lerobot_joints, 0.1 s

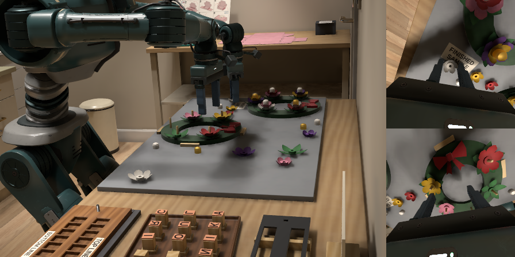R joints 88 -1 -99 89 -92 81 -76, 375 95 80, 0 1 -100, -23 -97 -1, 77. L joints 60 74 -74 108 -102 80 -127, 397 372 35, 0 0 -100, 33 -95 0, 35. Torso joints 373. Base. Camera 702 -1291 453, -25 92 -29, 97 24 -7
{"right_j1.pos": 88.2, "right_j2.pos": -1.3, "right_j3.pos": -99.0, "right_j4.pos": 89.3, "right_j5.pos": -91.7, "right_j6.pos": 80.8, "right_j7.pos": -75.6, "right_grip.pos": 70, "left_j1.pos": 59.9, "left_j2.pos": 74.0, "left_j3.pos": -74.3, "left_j4.pos": 108.3, "left_j5.pos": -101.8, "left_j6.pos": 79.9, "left_j7.pos": -126.7, "left_grip.pos": 32, "t1.pos": 372.9, "forward.pos": 0.0, "left.pos": 0.0, "turn_left.pos": 0.0}

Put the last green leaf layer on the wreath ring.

{"right_j1.pos": 88.0, "right_j2.pos": 4.0, "right_j3.pos": -99.1, "right_j4.pos": 85.8, "right_j5.pos": -91.3, "right_j6.pos": 80.3, "right_j7.pos": -78.8, "right_grip.pos": 70, "left_j1.pos": 62.6, "left_j2.pos": 74.0, "left_j3.pos": -72.4, "left_j4.pos": 110.5, "left_j5.pos": -99.9, "left_j6.pos": 84.3, "left_j7.pos": -128.0, "left_grip.pos": 31, "t1.pos": 373.0, "forward.pos": -0.1, "left.pos": 0.0, "turn_left.pos": 0.0}
